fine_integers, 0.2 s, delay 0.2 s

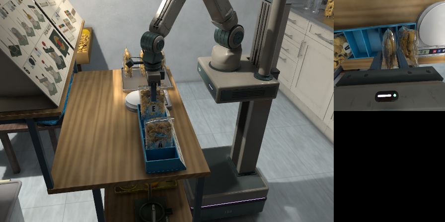R 469 279 153, 1 0 -100, -2 -100 0, 35. Base. Camera 601 1286 747, -16 -82 -55, -98 18 1
46866,27871,15345,31372,-299,106,3501,0,0,0

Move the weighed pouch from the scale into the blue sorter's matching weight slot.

46917,27907,12295,31374,-300,122,3239,4,0,0
